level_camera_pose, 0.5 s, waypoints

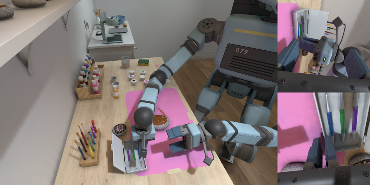R 1 599 379, -4 100 0, -98 -4 -17, 10. L 116 517 332, -96 21 -17, -21 -98 -4, 94. Camera 1397, -2 63 78, 100 3 0
R500650345496600500402496483010 L529629333404521483479402496094

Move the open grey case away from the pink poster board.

R500656345496600500402496482010
